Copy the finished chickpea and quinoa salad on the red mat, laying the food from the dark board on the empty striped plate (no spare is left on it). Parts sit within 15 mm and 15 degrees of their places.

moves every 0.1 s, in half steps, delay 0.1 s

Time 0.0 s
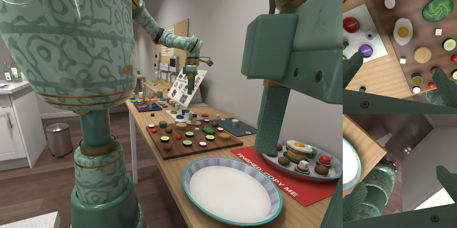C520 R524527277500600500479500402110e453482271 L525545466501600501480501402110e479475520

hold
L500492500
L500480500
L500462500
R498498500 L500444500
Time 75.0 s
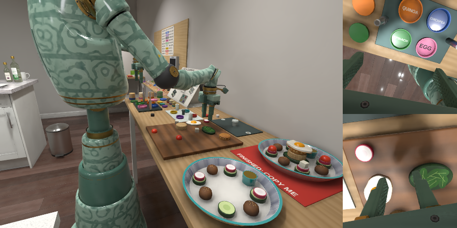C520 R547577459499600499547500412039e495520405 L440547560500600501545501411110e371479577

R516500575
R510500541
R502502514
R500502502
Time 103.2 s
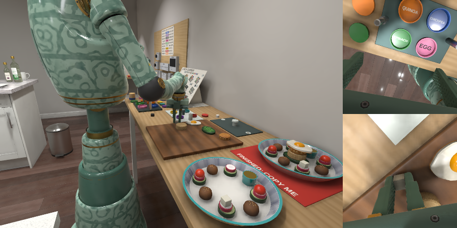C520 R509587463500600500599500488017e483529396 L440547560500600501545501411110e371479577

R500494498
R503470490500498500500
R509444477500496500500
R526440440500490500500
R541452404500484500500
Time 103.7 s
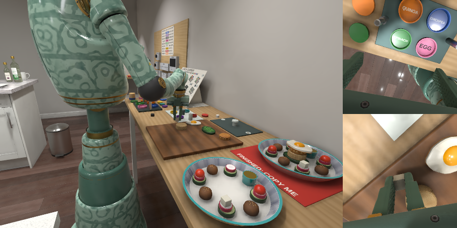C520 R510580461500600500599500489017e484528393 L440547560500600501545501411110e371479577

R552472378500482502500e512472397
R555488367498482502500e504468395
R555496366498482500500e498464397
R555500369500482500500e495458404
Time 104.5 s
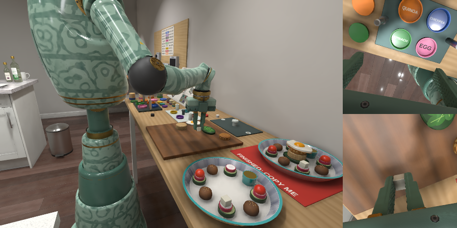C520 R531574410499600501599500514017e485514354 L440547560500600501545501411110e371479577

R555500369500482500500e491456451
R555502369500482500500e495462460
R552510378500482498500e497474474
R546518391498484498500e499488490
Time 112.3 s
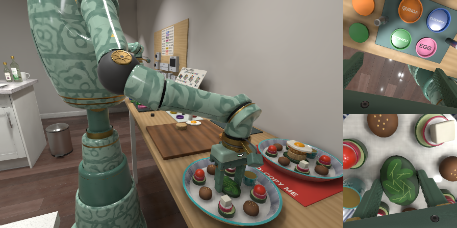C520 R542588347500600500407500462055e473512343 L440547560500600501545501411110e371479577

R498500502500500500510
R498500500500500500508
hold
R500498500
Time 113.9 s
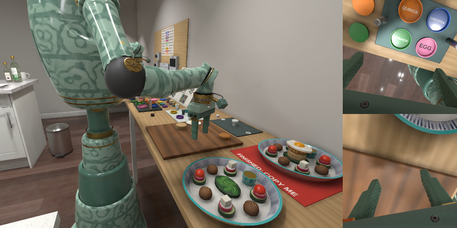C520 R528573399501600499437500422063e475515347 L440547560500600501545501411110e371479577

R461498643502464500500e526542587
R461498643502462500500e523540596
R461502632500464500500e519534598
R463508626500464500500e513528597
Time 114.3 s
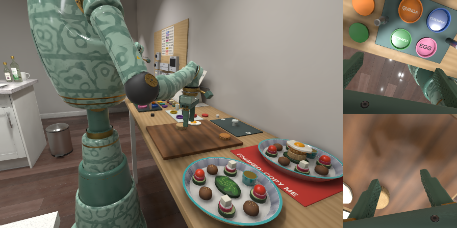C520 R519573429500600500461500408063e480524366 L440547560500600501545501411110e371479577

R471514599502470500500e504520578
R482518561502480500500
R492514527502488500500
R497506508
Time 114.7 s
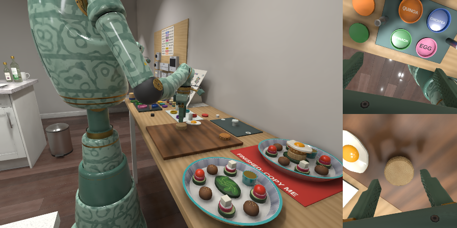C520 R514576447500600499479499402063e482528383 L440547560500600501545501411110e371479577

hold
hold
R500520498
R501538496
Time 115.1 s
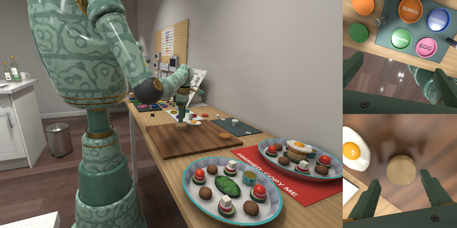C520 R514577448500600500480500402063e482529383 L440547560500600501545501411110e371479577

R501542494
R501534496
R500524498
R498514500500502500500
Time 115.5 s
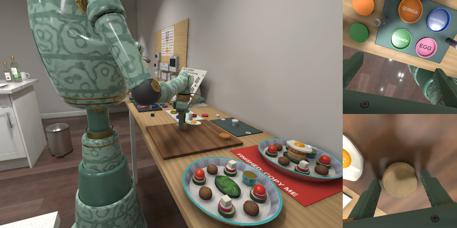C520 R515585447500600500480500402063e480530383 L440547560500600501545501411110e371479577

R500506500
R500502500500500500480
hold
hold
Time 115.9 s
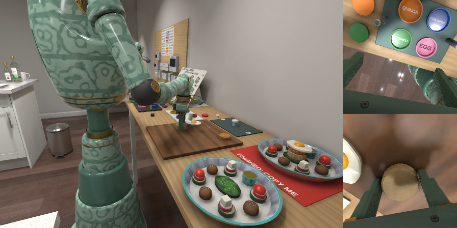C520 R515587447500600500479500402052e479530384 L440547560500600501545501411110e371479577

hold
R500496498
R503476490
R507456477
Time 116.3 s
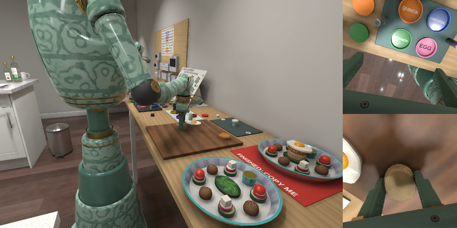C520 R515586446500600500479500402045e480530384 L440547560500600501545501411110e371479577

R518454439
R527468401
R534484374
R537496368
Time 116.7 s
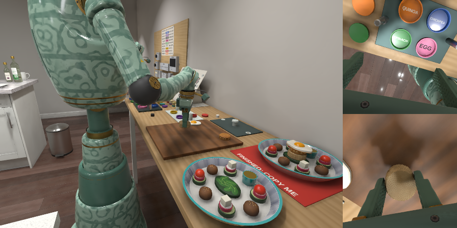C520 R519578432500600500479500402044e481526373 L440547560500600501545501411110e371479577

R537500368e483458407
R536500366e480454414
R536500366e481450422
R536500366e484448429
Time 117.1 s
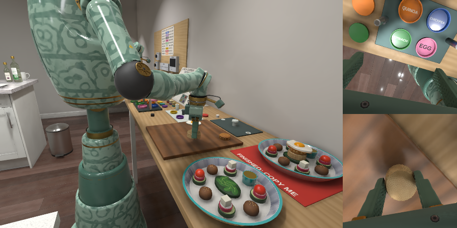C520 R526578404500600500480500402044e478517353 L440547560500600501545501411110e371479577

R537500368e484450440
R536500366e485452448
R537500368e488458459
R535502370498502500500e492466469
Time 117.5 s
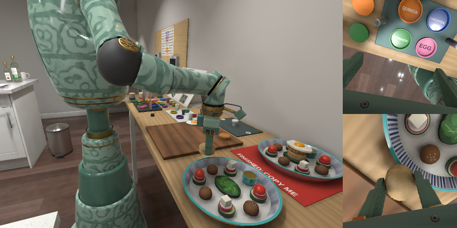C520 R534578376500600500480500402044e475507339 L440547560500600501545501411110e371479577

R534506374e496478482
R529514387
R520522423
R511530458
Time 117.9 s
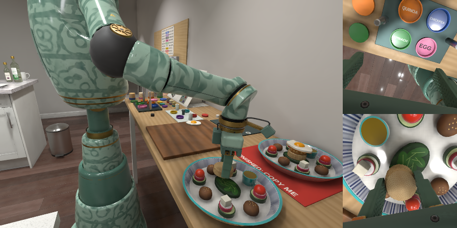C520 R541580351499600500479500402044e474502335 L440547560500600501545501411110e371479577

R504528485
R502520498
R500510502
hold
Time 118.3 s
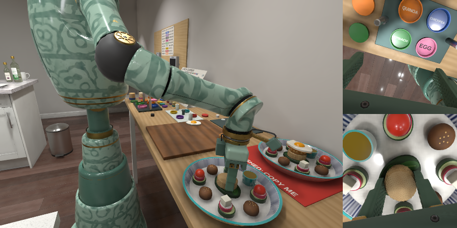C520 R542585347500600500479500402044e475504338 L440547560500600501545501411110e371479577

hold
hold
R500500500502500500516
hold
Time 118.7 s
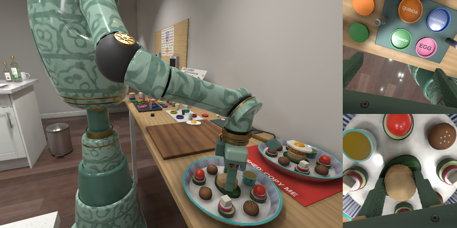C520 R542585347500600500479500402047e475505338 L440547560500600501545501411110e371479577

hold
hold
R500486500
R500460500
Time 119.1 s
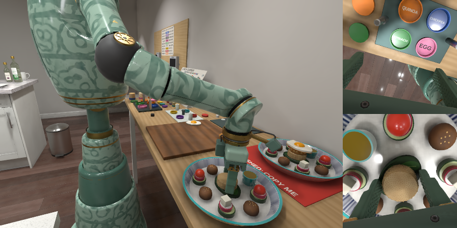C520 R542585347500600501479500402060e475505338 L440547560500600501545501411110e371479577

R501448504500500498500
R504454514
R512470541
R523486584
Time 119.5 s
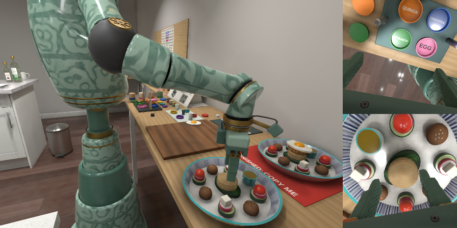C520 R542575349501600500479500402060e474499334 L440547560500600501545501411110e371479577

R530496619
R535498637500498500500
R535498641500498500497e549550582
R535498641e549548592
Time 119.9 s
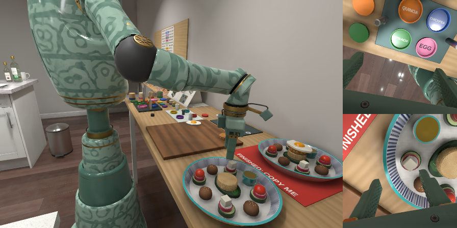C520 R549575374500600500479500402058e482505343 L440547560500600501545501411110e371479577

R535498639
R537498636
R534500633
R531502627
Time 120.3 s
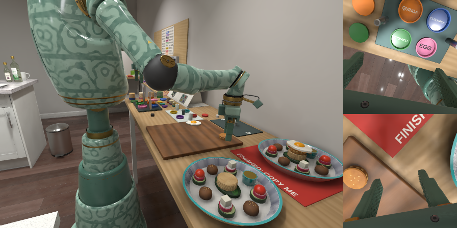C520 R557575403500600500479500402057e493513364 L440547560500600501545501411110e371479577

R524506600500498498500
R514508561
R506510527
hold
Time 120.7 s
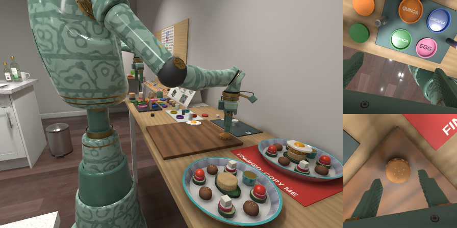C520 R561576421500600499480500402057e500514382 L440547560500600501545501411110e371479577

R500500500
hold
hold
R500520498
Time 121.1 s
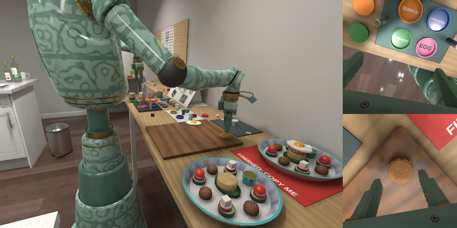C520 R561576422501600500480500402057e500514383 L440547560500600501545501411110e371479577

R501538496502502502500
R500542498
R500534500500500500500
R500524500
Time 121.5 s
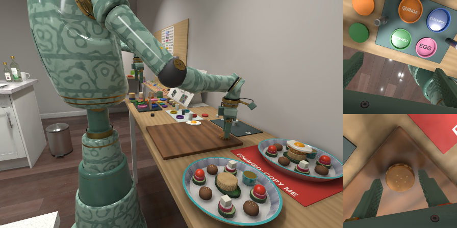C520 R562584422499600501479501402057e500515386 L440547560500600501545501411110e371479577

R500514498
hold
R498502500500500500486
hold
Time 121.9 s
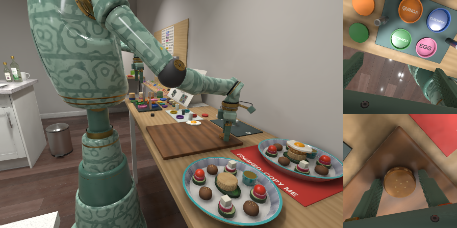C520 R562586421500600500479500402055e500515387 L440547560500600501545501411110e371479577

R500500500
hold
R500494498500500500497
R497466490
R495438475
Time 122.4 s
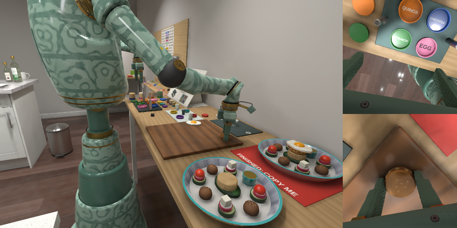C520 R562586421500600500479500402045e500515387 L440547560500600501545501411110e371479577

R485432435
R474442395
R466462369
R463480362
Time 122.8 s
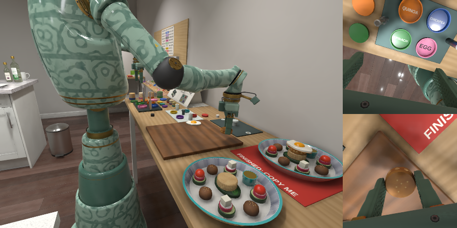C520 R559574409501600500479500402045e496514371 L440547560500600501545501411110e371479577

R463492360
R463496360
R463498360e446458412
R463500362
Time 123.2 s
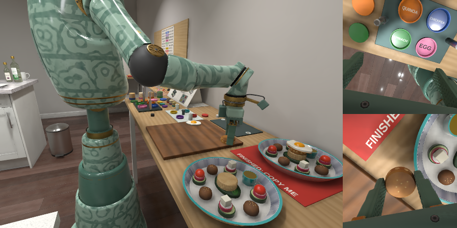C520 R551571380500600500480500402045e486507348 L440547560500600501545501411110e371479577

R464510370500502502500
R468518381
R479528418
R488534453
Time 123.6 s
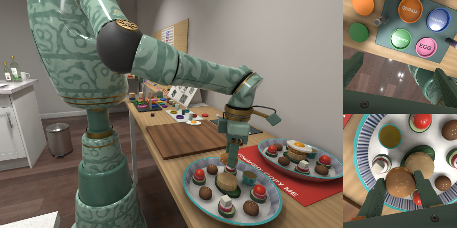C520 R544573354500600501479501402045e476499335 L440547560500600501545501411110e371479577

R494532483
R497522496
R500512500
hold
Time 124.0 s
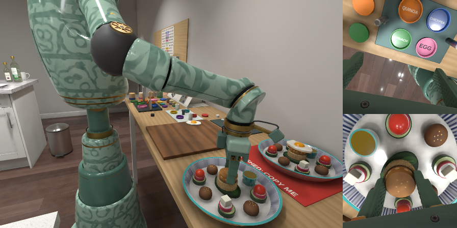C520 R542579347499600501479501402045e474501335 L440547560500600501545501411110e371479577

hold
R500500500500500500509
hold
R500496500
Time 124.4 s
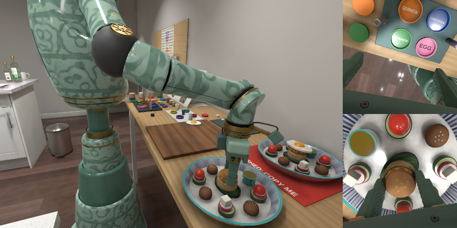C520 R542580347500600501479501402054e474502336 L440547560500600501545501411110e371479577

R498478500498500498500
R500460500e494480483
R500462502
R500474512500500500503
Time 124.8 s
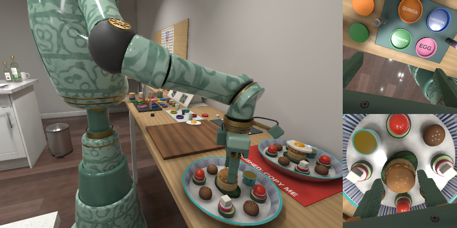C520 R542576347500600500479500402054e474499334 L440547560500600501545501411110e371479577

R494486547500498500500
R491494586500498500503
R489498616500498500500
R488500635500498500505e523538539
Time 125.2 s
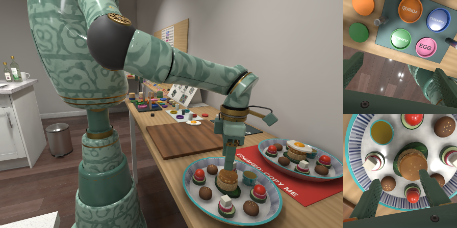C520 R541572357501600499480500402060e475498333 L440547560500600501545501411110e371479577

R487500641502496502500e525548551
R486498639e528550559
R487498641502496500500e531550568
R486498639e532548576
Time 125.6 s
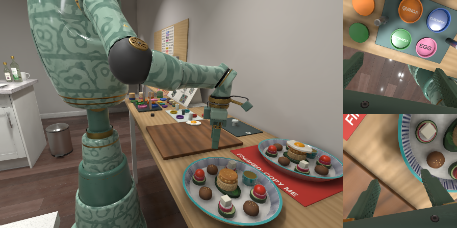C520 R538572386500600500482500402065e480508344 L440547560500600501545501411110e371479577

R487498641500498500500e532546587
R486498639500496500503e531540595
R485498641e528534601
R484498639502498500500e524530606
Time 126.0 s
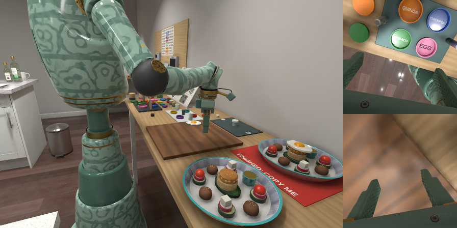C520 R536572415500600499484499401068e487517362 L440547560500600501545501411110e371479577

R484498639502498500500
R486500637500496500500
R487504629
R487512617502496498500
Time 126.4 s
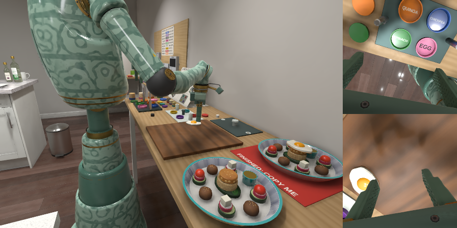C520 R533572444500600499485499401068e492522385 L440547560500600501545501411110e371479577

R491516582
R494518543
R498512516
hold
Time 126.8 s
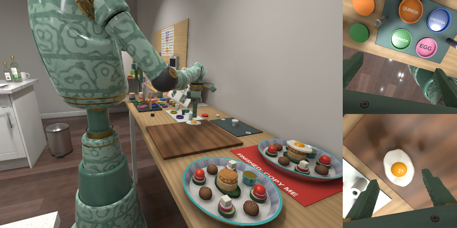C520 R531575463501600499487499401068e493522402 L440547560500600501545501411110e371479577

hold
hold
hold
R501492496500500502500
R503494494500502502500
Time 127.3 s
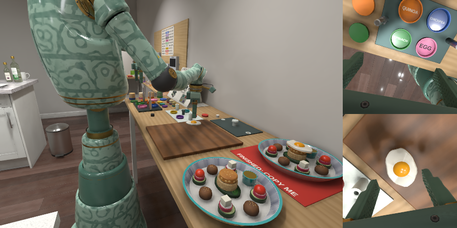C520 R531576463501600500487500401068e493522402 L440547560500600501545501411110e371479577

R503538496
R501584496500502500500
R499568496
R500528498500500500477
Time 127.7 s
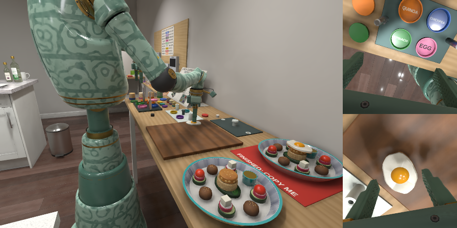C520 R532584462500600500486500401068e492523403 L440547560500600501545501411110e371479577

hold
hold
hold
R500494500
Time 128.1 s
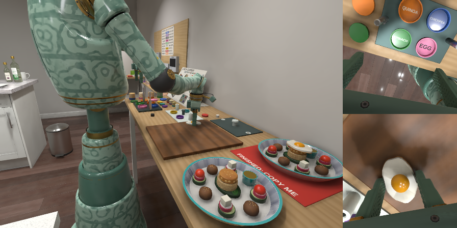C520 R532587462499600500486500401048e491523403 L440547560500600501545501411110e371479577

R500464498500498500500
R500434488502492500500
R506424453502472500500
R508436412500452500500
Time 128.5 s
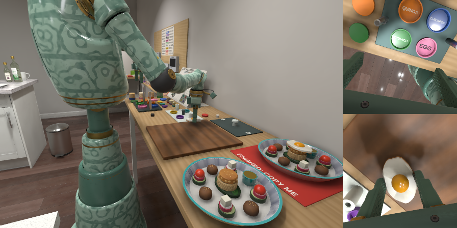C520 R532580461500600500488500401046e492523401 L440547560500600501545501411110e371479577

R510458382498440500500
R512476367498436500500
R513490357500432502500
R511496357500432502500
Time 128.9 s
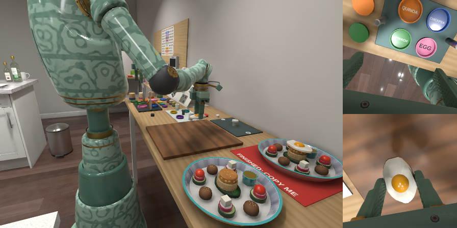C520 R534570439501600500527500404046e494520379 L440547560500600501545501411110e371479577

R511500359498434502500e473466393
R511500359498434500500e469460401
R511500359500434500500e467452406
R513500357500434500500e468444411
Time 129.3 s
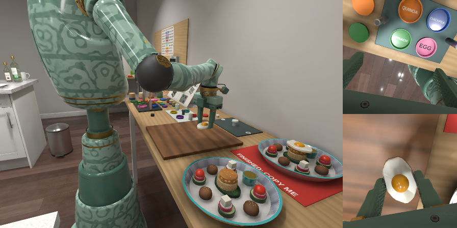C520 R536570410500600500569500428046e488512356 L440547560500600501545501411110e371479577

R513500357500434500500e469442421
R513500359498434500500
R512500361498434500500
R512500361500434500500
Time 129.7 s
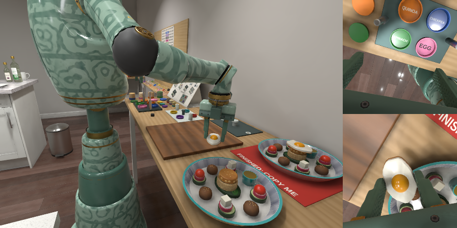C520 R539570380500600500595500468046e482500339 L440547560500600501545501411110e371479577

R510504367500434500500e477462465
R510512382500436498500e479480479
R507522416498452498500
R504524455498470500500
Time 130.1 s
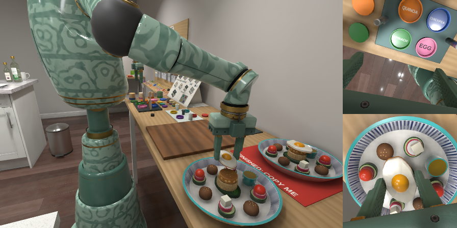C520 R541571353500600500599500515046e477491331 L440547560500600501545501411110e371479577

R500524484498484500500
R500518498
R498510500
R500502500
